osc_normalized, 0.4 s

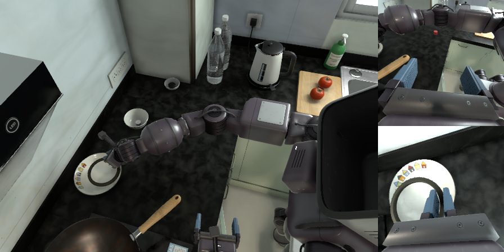R 1043 -12 86, 71 -6 -70, -8 -100 0, 13. L 550 182 263, 20 -93 -30, -98 -19 -7, 94. Camera 538 435 1050, 19 -57 -80, -96 -29 -2

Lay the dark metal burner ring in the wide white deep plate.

[0.103, 0.003, -0.007, 0.000, 0.000, 0.000, 0.99, 0.000, 0.001, 0.000, 0.000, 0.000, 0.000, -1.00]
